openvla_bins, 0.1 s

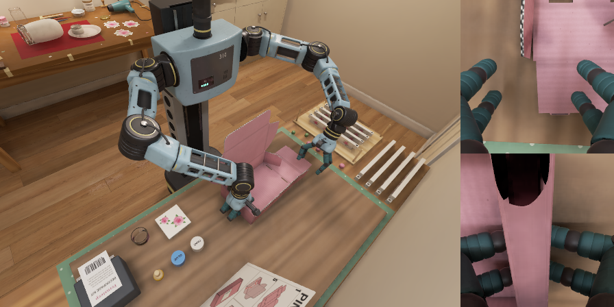R 23 210 838, -6 63 77, -73 49 -46, 3, tips 19 -10 106, 19 9 106, -19 9 106, -19 -10 106. L 327 39 921, -36 78 51, -67 -60 44, 76, tips 18 46 131, 19 -47 131, -19 -47 132, -19 45 131. Base. Camera 782, 6 -63 -77

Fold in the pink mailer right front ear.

128 128 128 128 128 128 0 128 128 128 128 128 128 128 128 128 128 128 128 116 132 125 128 128 128 152 128 130 128 128 123 128 128 123 128 128 133 128 128 128 128
